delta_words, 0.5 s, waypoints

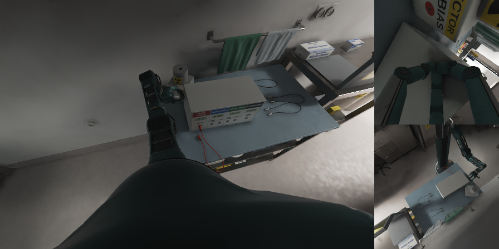R -27 618 562, 78 53 33, 49 -85 21, 0, tips 0 -10 153, 9 5 150, -4 2 151. Base. Camera 750, 0 86 52, 100 0 0

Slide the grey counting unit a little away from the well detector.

R right 18 up 1 away 8 cw 1 open 4t500502499i492495500m485509507 B500500500
